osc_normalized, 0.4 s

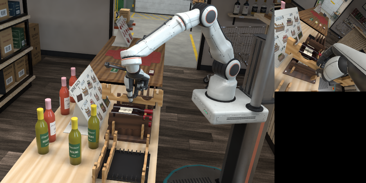R 585 60 263, 0 -1 -100, -44 -90 1, 5, tips 20 54 176, 32 81 178, 8 81 177, -14 61 79, -31 59 72. Base. Camera 849 1362 897, -20 -89 -41, -98 19 6

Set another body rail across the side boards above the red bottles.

[0.083, -0.335, -0.071, -0.002, -0.003, -0.686, 1.00, 0.000, 0.000, 0.000, 0.000, 0.000, 0.000, 0.000, 0.000, 0.000, 0.000, 0.000, 0.000, 0.000, 0.000, 0.000, 0.000, 0.000, 0.000]
